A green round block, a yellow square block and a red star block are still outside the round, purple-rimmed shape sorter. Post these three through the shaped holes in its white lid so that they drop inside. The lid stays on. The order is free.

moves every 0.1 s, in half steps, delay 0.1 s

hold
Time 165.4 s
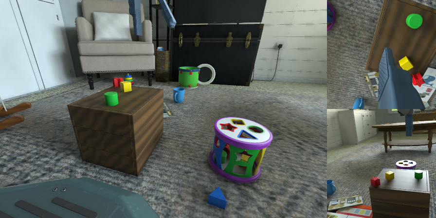C524 R483498377500600499405500531090e477343349

R498504499
R498510499e498504499
R501514498e501510498
hold
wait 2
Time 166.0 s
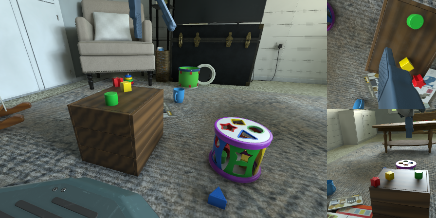C524 R483499377500600499405500531090e477345349

R498502499
hold
R496502502500498500481
R486512514502494501500
R473524530504488501500
R459536547504478501500
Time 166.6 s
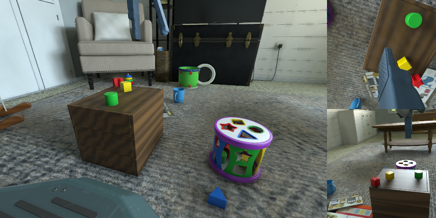C524 R480502380499600500404499527071e475348351

R449542559507470501500
R445546564507466501500
R446544560509464502500
R448542558509464502500
R451542558509464502500
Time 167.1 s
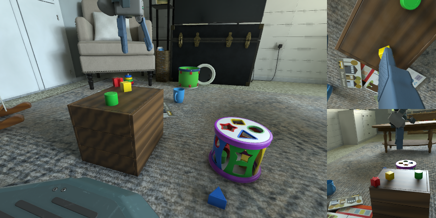C524 R466513396498600506400498496071e465362355

R451542558509464502500
R451542558509466502500
R448542558512466502500
R448542558512466502500
R448544561509466502500
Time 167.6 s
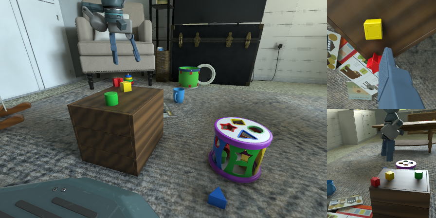C524 R453525411494599511407498464071e456379357

R448544561509468502500
R457536550507476501500
R468524536507486501500
R485512519504492501500
hold
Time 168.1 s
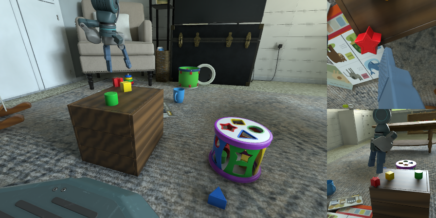C524 R442533422491599514416500446071e451395356

R502500501
hold
R500504500
R498516499
R496530499500502500500
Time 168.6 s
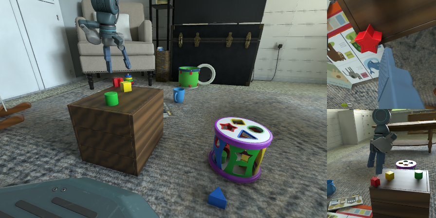C524 R442534423491599514416500446071e451396355

R494542501
R495546503
R496542505
R498532506503500500460
R505518507503502500460
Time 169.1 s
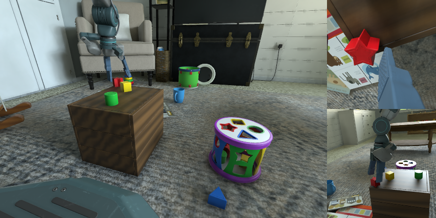C524 R441545424491599514415500447071e450411351

R511506506502500501460
R509500505502500501460
R503500503500500500460
R500500500500500500490
R501500498500500500490
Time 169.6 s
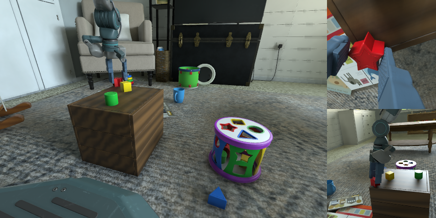C524 R443546425491598515415500447045e451413351

R501500498500500500490
hold
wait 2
R503476500
R509452495500502500500
R530430486500506500500
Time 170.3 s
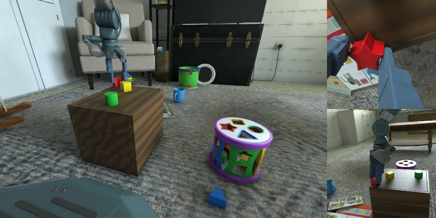C524 R443542425491598515415500447045e452405353

R551432469500510500500
R574450457500512500500
R590478447497514500500
R598496446497514500500
R598500446500514500500
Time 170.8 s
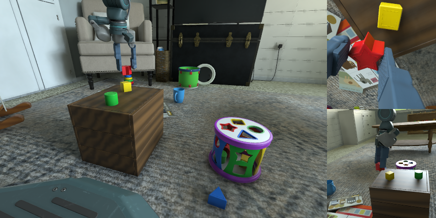C524 R461530415492598516410500456045e464385356

R598500443500516500500
R599500444500518500500
R598502443498518499500
R598502443500518497500
R596500442498518499500
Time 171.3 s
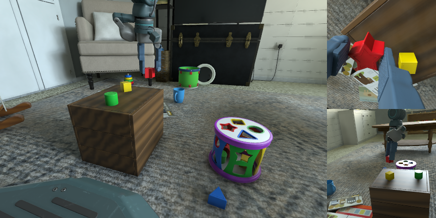C524 R487530401494598517404500471045e483379353

R596502442500518500500
R596502442500518500500
R596502442500518497500
R596500442500518497500
R595502440500518497500
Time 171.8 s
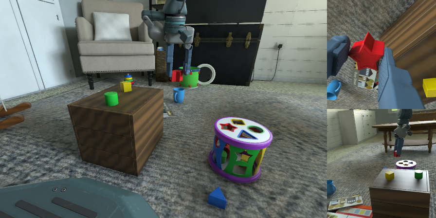C524 R513530387498598518401500487045e503378345

R596504442500518500500
R594510442500518500500
R592522444500518497500
R587540447500516497500
R576560454500516497500
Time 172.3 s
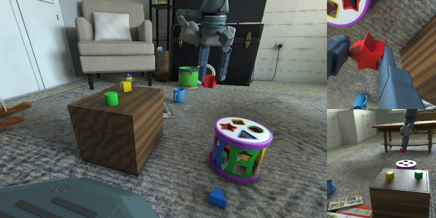C524 R539534372501598518400500504045e520383334

R564576462500514500500
R548588472500514500500
R535592479501512498500
R519578490501508498500
R511556496
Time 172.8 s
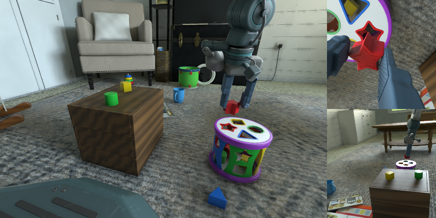C524 R553555364502599517401499516045e524408324

R504528501500502497500
R500510500
hold
hold
R499506504
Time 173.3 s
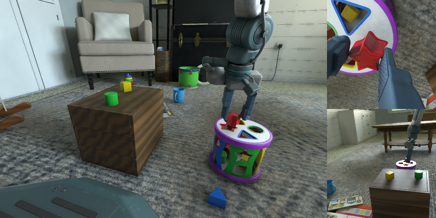C524 R554560363503598517401500517045e523412323

R498514509
R498518512
R500516510
R500514510
R499512507
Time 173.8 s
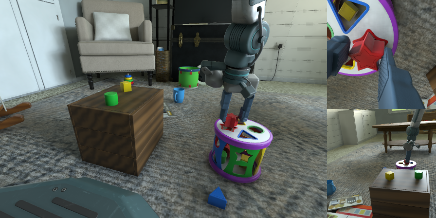C524 R554564366503599517401500517045e520418322

R501514508
R502514510501500498500
R501512506
R500508503
hold
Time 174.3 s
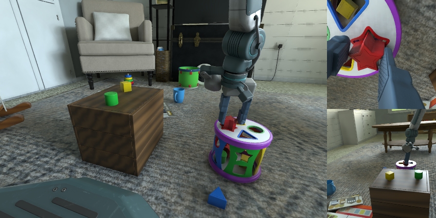C524 R554567368503598517401500517045e518423321

hold
hold
R498504499
R498508499
R498510499
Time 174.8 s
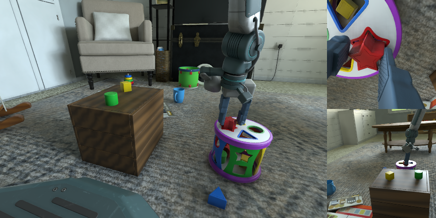C524 R554568367503598517401500517045e518424321

R497508497
R494504495
R492502491
R492500491
R490500490
